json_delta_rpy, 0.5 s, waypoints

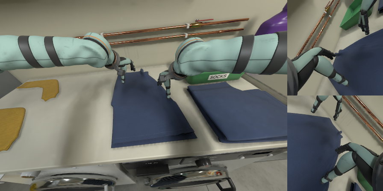R 592 42 55, -3 8 -100, 88 48 1, 81, tips 12 -10 103, 18 89 104, 3 90 105. L 626 214 98, 23 9 -97, -94 26 -21, 79, tips 13 7 104, 18 -85 106, 3 -85 105. Base. Head 15 24. Camera 254 24 330, 70 23 -67, 24 -97 -8

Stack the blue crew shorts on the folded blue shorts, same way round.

{"right": {"position": {"x": 0.3, "y": 4.6, "z": -6.2}, "rotation": {"roll": -0.4, "pitch": 0.0, "yaw": -0.8}, "thumb": {"thumb_x": 0.1, "thumb_y": 0.8, "thumb_z": 0.3}, "index": {"index_x": -0.1, "index_y": 0.1, "index_z": 0.3}, "middle": {"middle_x": 0.0, "middle_y": -0.8, "middle_z": 0.0}}, "left": {"position": {"x": -74.6, "y": 22.3, "z": -26.9}, "rotation": {"roll": -8.8, "pitch": 11.0, "yaw": 23.4}, "grip": 1.00, "thumb": {"thumb_x": 0.0, "thumb_y": 3.8, "thumb_z": -0.7}, "index": {"index_x": -0.2, "index_y": -3.5, "index_z": -0.9}, "middle": {"middle_x": 1.0, "middle_y": -4.3, "middle_z": 0.0}}, "base": {"forward": -0.1, "left": 0.1, "turn_left": 0.0}, "head": {"pan": 0.0, "tilt": 0.1}}
